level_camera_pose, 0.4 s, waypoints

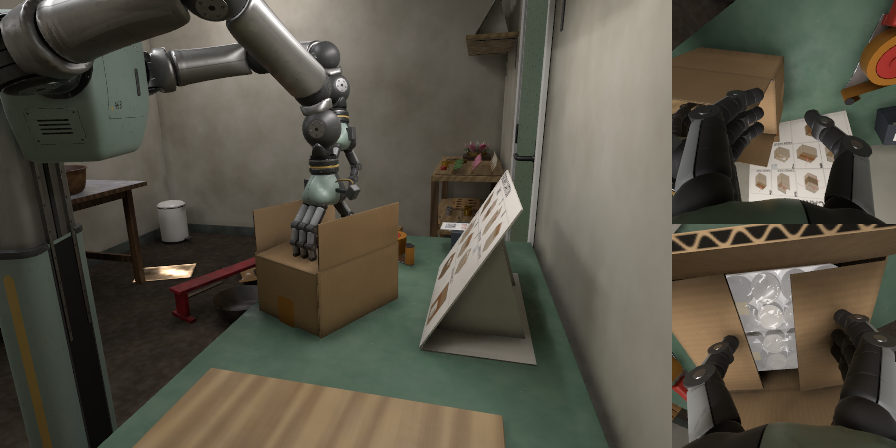R -25 277 874, 2 100 -3, -71 0 -70, 110, tips 0 -64 145, 23 63 147, 0 63 146, -23 66 146. L 10 189 1077, 6 97 -24, 71 13 69, 48, tips 0 34 145, 23 -31 146, 0 -32 146, -23 -32 146. Base. Camera 427, -1 26 97, 100 3 0
R494569468502600497429500430110t500500500i500500500m500500500r500500500 L503547519506597476571513569048t500500500i500500500m500500500r500500500 B500500500

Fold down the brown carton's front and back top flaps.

R494570469503600498429501430108t500499499m500497501r500490502 L478547515520595477571502571048
